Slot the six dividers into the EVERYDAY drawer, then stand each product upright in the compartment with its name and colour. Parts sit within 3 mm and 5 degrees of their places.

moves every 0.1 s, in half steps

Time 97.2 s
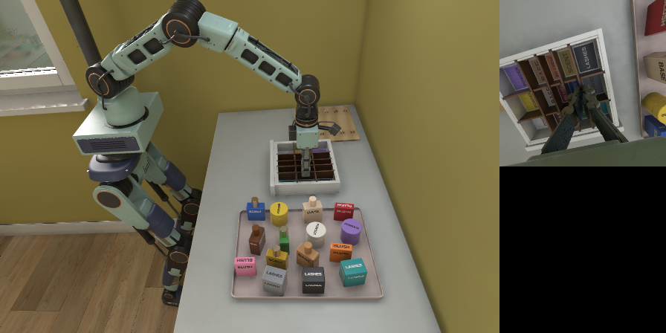C541 R525676449500600500494500400003e452558461

hold
R500502500500500500510
R500502500500500500508
hold
hold
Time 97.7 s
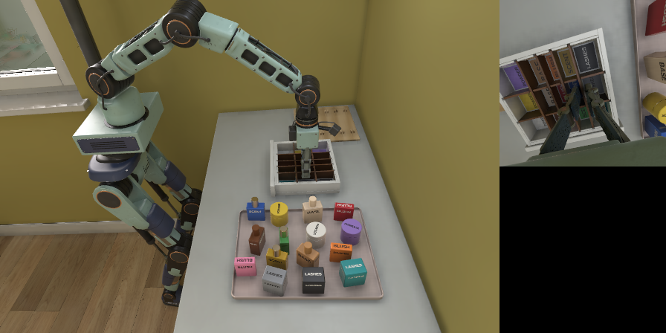C541 R525676449500600500494500400014e452559461

R500482500
R502454500500500498500e481474495
R512424498501500492500
R528402495499500486500
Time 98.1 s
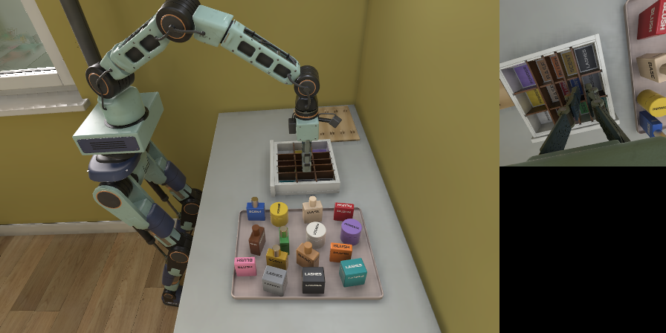C541 R526667449503600500494500400014e449553460

R555410490499498484540
R589440486499498484540
R598476482499500486540
R585496484500500488540
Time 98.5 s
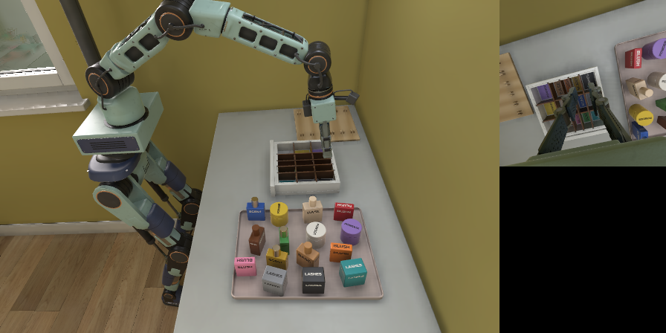C541 R543653446514599499494500400032e450556461

R553502490501500492533
R524502498
hold
hold
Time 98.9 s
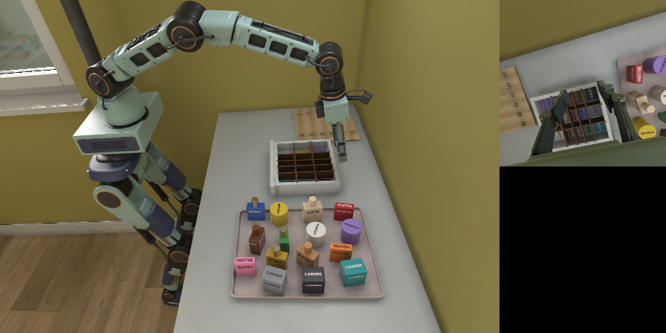C541 R550653445518598499495500400064e454562461

hold
hold
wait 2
B500497500
B500493500
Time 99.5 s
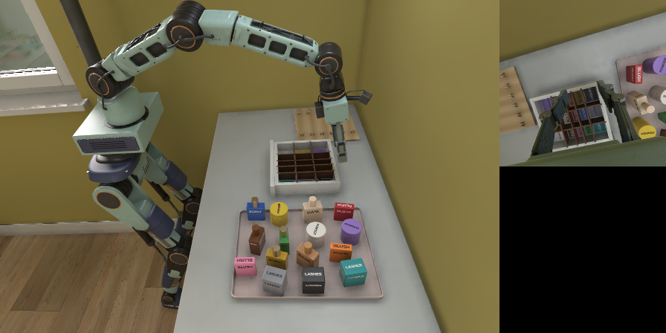C541 R550653444518598499494500400064e454561461

B500487500
B500482500
B500478500
B500474500
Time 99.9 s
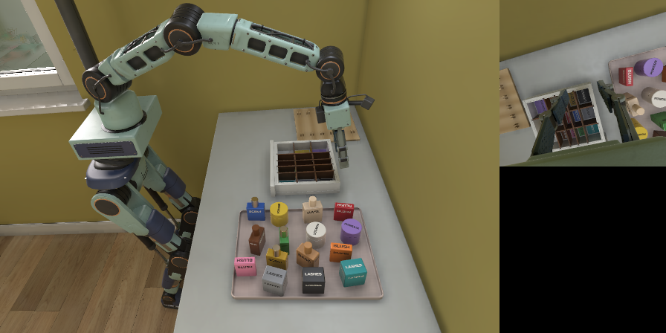C541 R549653437518598499494500400064e453561453

B500470500
B500468500
B500465500
B500464500
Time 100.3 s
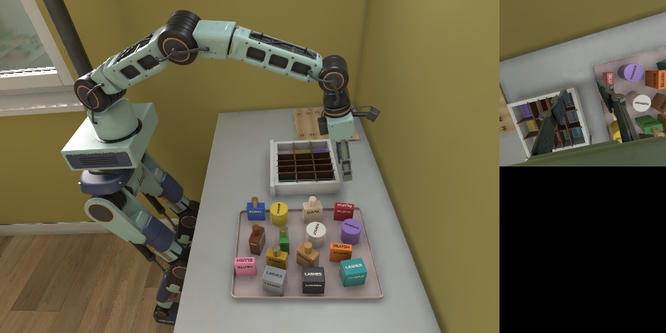C541 R548653423518598499494500400064e452561439

B500464500
B500464501
B500465501
B500466500
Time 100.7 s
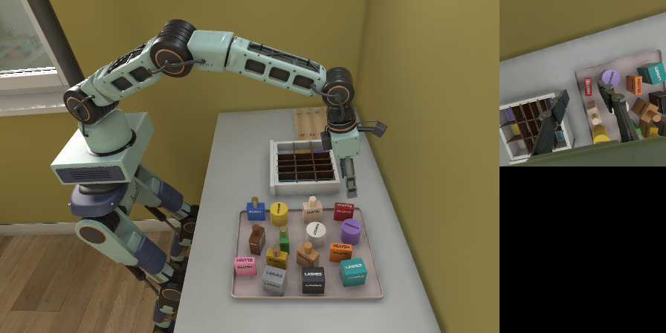C541 R548653407518598499495500400064e452561424

B500470500
B500473500
B499477500
B499481500
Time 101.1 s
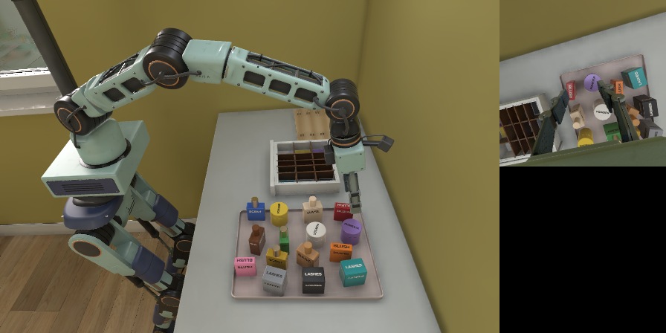C541 R547653395518598499495500400064e451561411

B500485500
R500500500 B501491500
B500496500
hold
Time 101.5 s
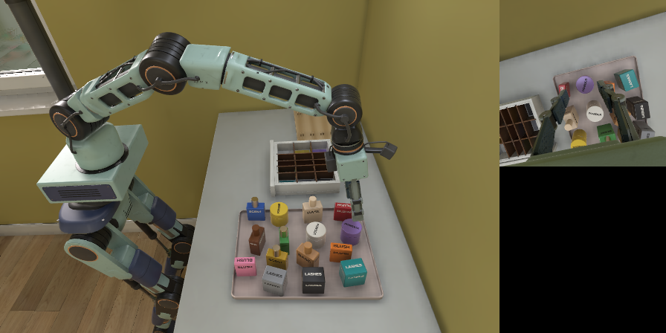C541 R547653390518598499495500400064e451561407

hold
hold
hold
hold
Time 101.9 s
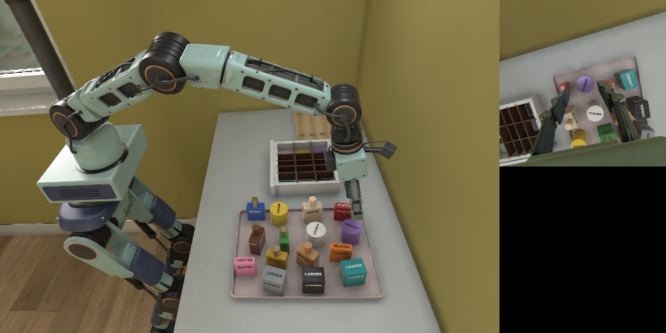C541 R547653391518598499495500400065e451561407

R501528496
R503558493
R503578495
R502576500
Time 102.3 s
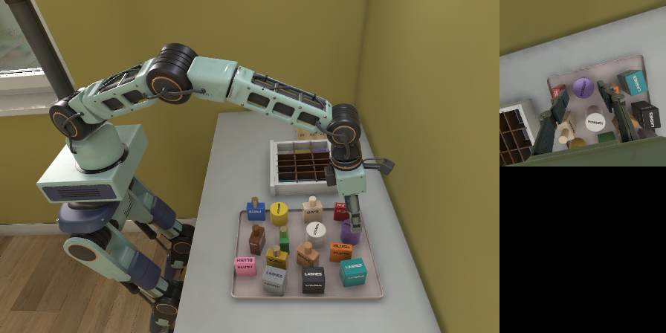C541 R547665390518598499495500400064e453566406

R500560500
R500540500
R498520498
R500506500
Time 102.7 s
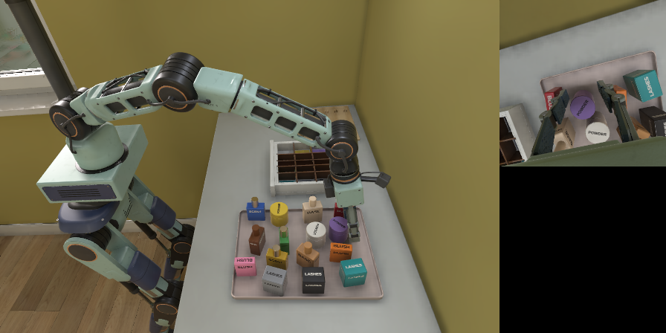C541 R547673390518598499495500400065e454571406

hold
hold
R500472500
R498444500500500500497
R489428504
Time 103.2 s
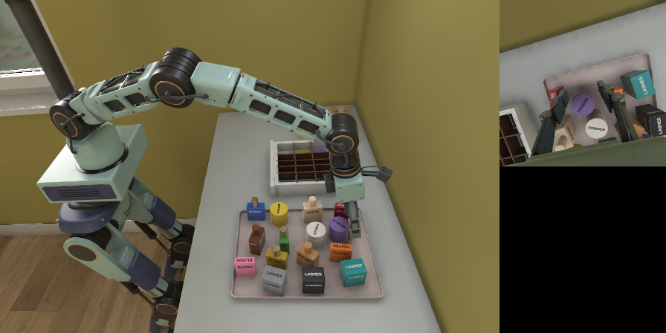C541 R547667390518598499495500400064e453568406

R477430508500500502500
R467456510
R462486513
R475502509
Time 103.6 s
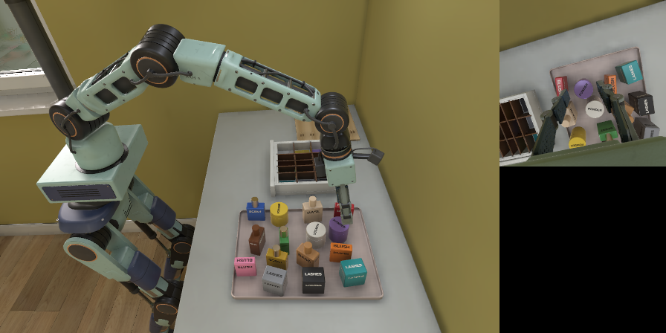C541 R540657392518598499495500400061e447556407

R492500503
hold
hold
hold
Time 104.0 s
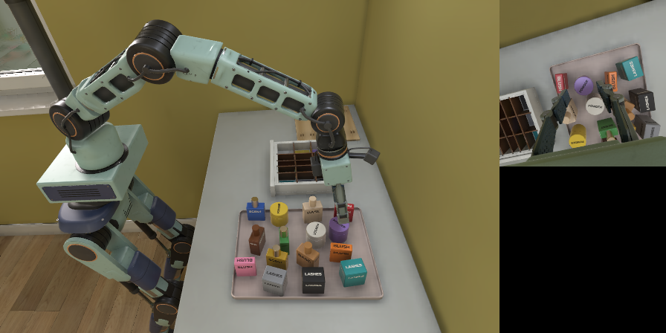C541 R539657392517598499495500400061e447555407

R502524500
R502546500
R500560500
R500558500
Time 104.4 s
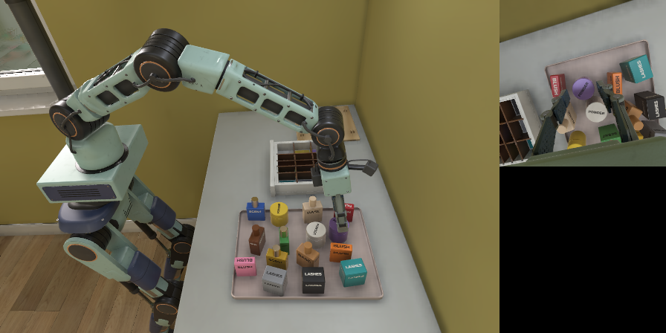C541 R539667392517599499495500400061e449559406

R500546500
R500532500
R500514500
hold
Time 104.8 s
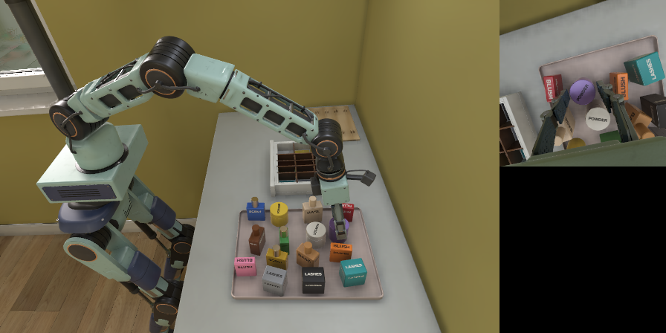C541 R539673392517598499495500400062e451563406

hold
R500500500
R500500500500500500487
hold
hold
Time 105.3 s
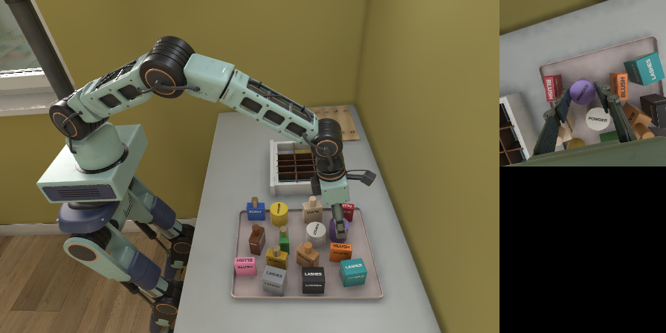C541 R539673392517598499495500400051e451563406

hold
hold
hold
R500474500500500500497
R499446504
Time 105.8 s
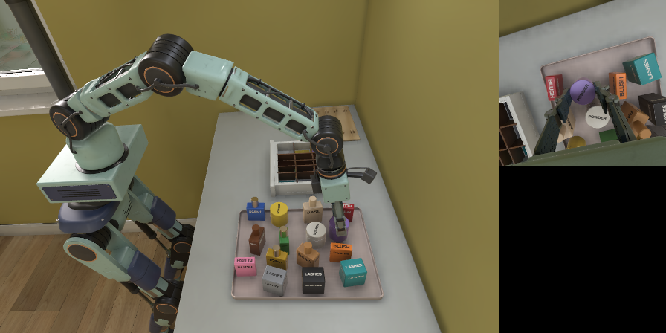C541 R540669392517598499495500400051e450562406

R499422516
R500416535
R502430567
R503458595
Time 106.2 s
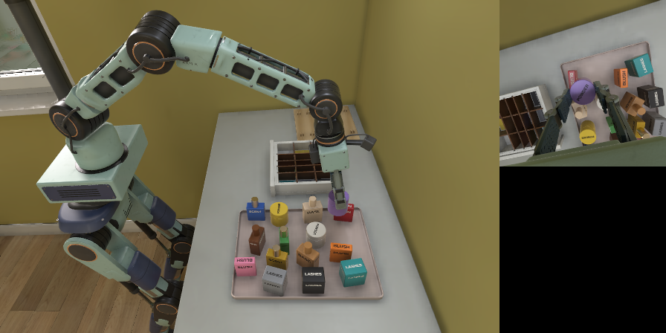C541 R540654403518598499495500400050e447552411

R504482611e501478551
R504494619500502500500e503486552
R504504619e508492555
R505510615500500500500e510500557
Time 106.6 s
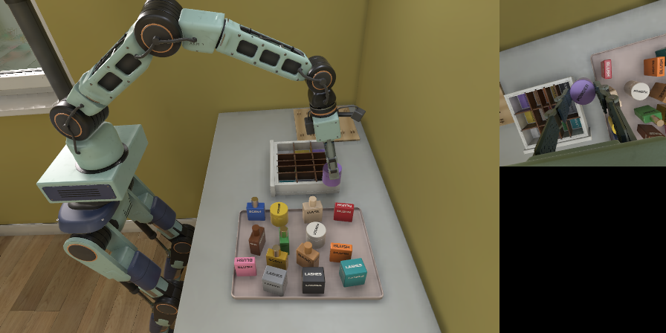C541 R540653429518598499494500400050e447548423

R505514615e512504557
R503514617e512510557
R503514615e513512559
R503514615e513518561
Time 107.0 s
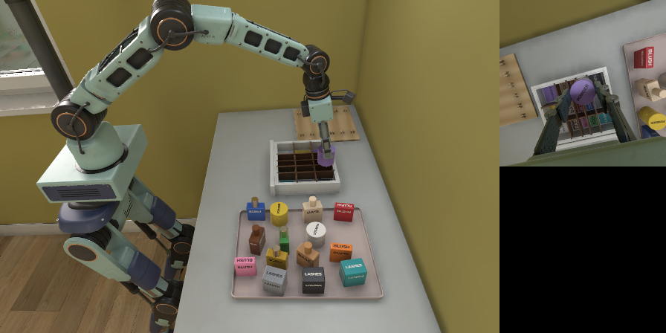C541 R541656455517598499494500400050e450551436

R505512615e511522561
R504514613e511526559
R504510589500500498500e509522547
R502508565
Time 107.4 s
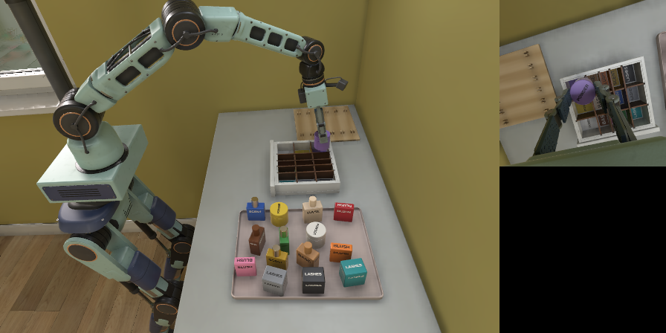C541 R542659477518598498494499400050e453556449

R502502532
R500500510
hold
hold
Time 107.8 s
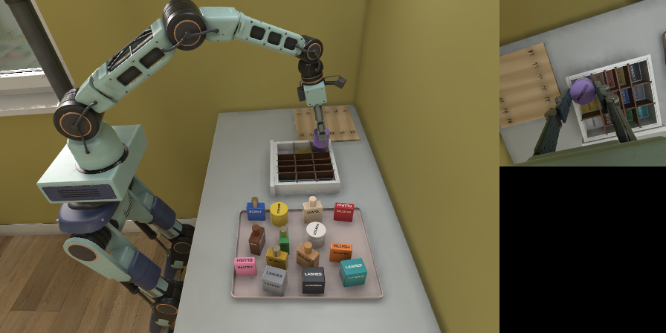C541 R542659479518598499494500400050e453557452

R498514502
R496530503502500502500
R498538502
R500534500
